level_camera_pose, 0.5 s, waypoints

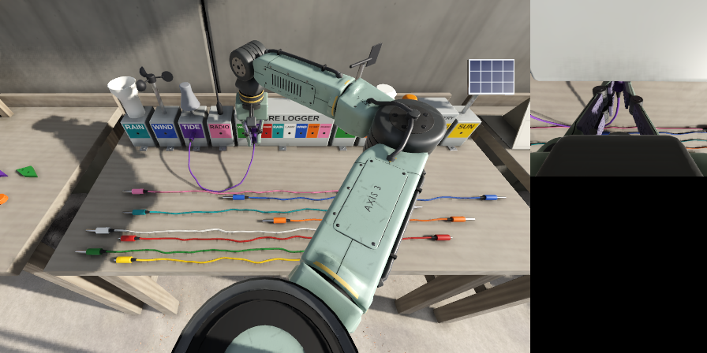R -34 490 563, 1 100 7, 100 -1 0, 13. Base. Head 0 50. Camera 563, 0 77 64, 100 0 0
R491623391501600507600499500013 B500500500 E500500

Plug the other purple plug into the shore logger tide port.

R491623395500599512600500501000
